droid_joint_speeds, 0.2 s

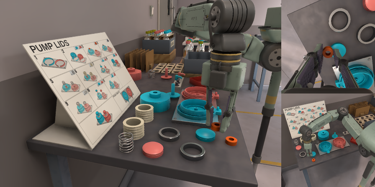R joints 9 110 -82 107 111 -91 45, 538 342 69, 0 1 -100, 81 -58 0, 25. Torso joints 570. Base. Camera 712 797 315, 4 -94 -35, -100 -3 -2

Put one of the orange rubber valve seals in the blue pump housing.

[0.58, -0.10, 0.26, 0.45, 0.00, -0.14, 0.55, 0.80, 0.005, 0.000, 0.000, 0.00]
